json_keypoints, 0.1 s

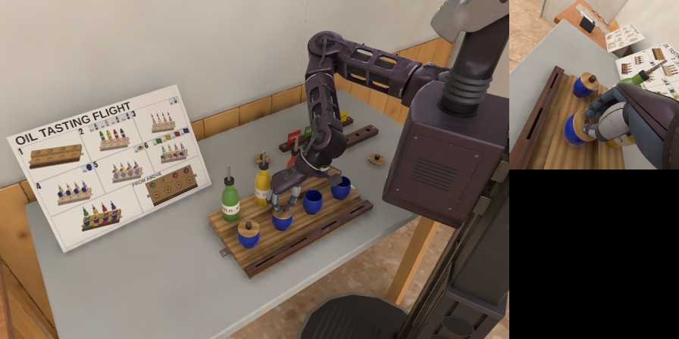R 328 95 85, 0 4 -100, 73 69 2, 9, tips 12 28 104, 20 49 105, 5 52 105, -9 36 47, -18 35 43. Base. Camera 62 672 766, 39 -64 -66, -86 -52 0
{"arm": {"points": [328.2, 91.0, 204.5, 317.0, 85.2, 84.2, 338.4, 105.4, 84.9], "thumb": [12.4, 28.4, 104.5], "index": [20.5, 48.6, 104.6], "middle": [4.9, 52.3, 105.5], "ring": [-8.9, 35.7, 47.1], "little": [-18.4, 35.0, 42.7]}, "base": [0.0, 0.0, 0.000]}

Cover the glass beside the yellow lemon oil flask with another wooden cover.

{"arm": {"points": [328.8, 91.2, 208.8, 311.5, 79.6, 88.4, 345.3, 111.4, 89.4], "thumb": [12.4, 18.9, 104.5], "index": [21.0, 58.6, 105.2], "middle": [4.9, 60.9, 105.0], "ring": [-8.4, 34.2, 49.1], "little": [-18.0, 34.0, 44.7]}}
